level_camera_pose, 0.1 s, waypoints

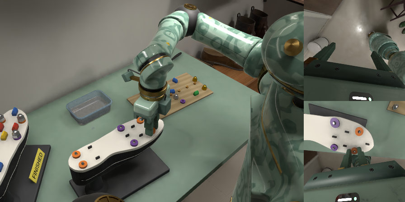R 12 602 582, 0 100 -1, 47 0 88, 19. L 42 487 -128, 0 100 0, 23 0 97, 110. Base. Camera 787, 1 66 75, 100 -2 0
R503651395500600499547500588019 L511622218500600500523500597110 B500500500

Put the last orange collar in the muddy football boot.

R503651396500600499547501588000
